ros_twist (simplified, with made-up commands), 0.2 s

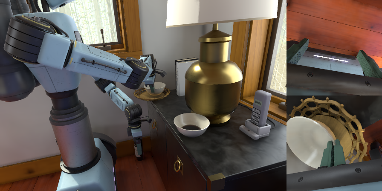R 451 206 598, 18 32 -93, -42 -83 -37, 3. L 293 19 362, 0 0 -100, 0 -100 0, 110. Camera 197 -754 955, 18 91 -36, 97 -23 -8

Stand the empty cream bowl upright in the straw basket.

right_twist: {linear: {x: 0.004, y: -0.005, z: -0.024}, angular: {x: 0.00, y: 0.00, z: 0.00}}
right_gripper: {position: 0.000}
left_twist: {linear: {x: 0.000, y: 0.000, z: 0.000}, angular: {x: 0.00, y: 0.00, z: 0.00}}
left_gripper: {position: 0.110}
